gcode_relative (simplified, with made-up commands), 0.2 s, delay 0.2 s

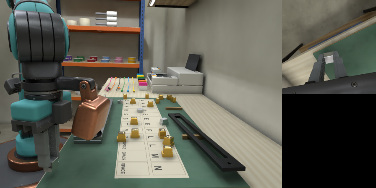R 534 -534 50, 0 0 -100, -1 100 0, 19. Camera 777 -855 263, -19 96 -22, 98 20 3

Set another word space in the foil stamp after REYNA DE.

G91 G1 X-7.0 Y55.9 Z3.6 A-0.1 B0.0 C-12.3 S0.1
